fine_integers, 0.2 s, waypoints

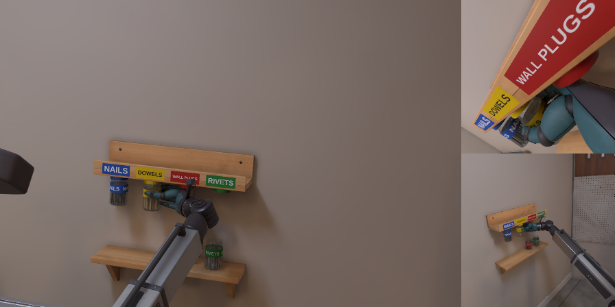R 752 79 1131, 3 100 0, 100 -3 2, 50, tips 17 13 123, 22 77 123, 5 77 123, -12 77 120, -27 75 108. Base. Camera -980 -524 1588, 96 20 -17, 22 -97 7
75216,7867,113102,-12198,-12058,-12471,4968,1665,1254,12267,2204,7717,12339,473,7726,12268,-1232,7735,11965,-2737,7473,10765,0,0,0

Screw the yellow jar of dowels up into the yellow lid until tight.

75285,7757,112980,-12198,-12079,-12334,3599,1616,1502,12217,2204,7568,12339,468,7678,12269,-1232,7736,11966,-2818,7456,10766,16,-6,-1
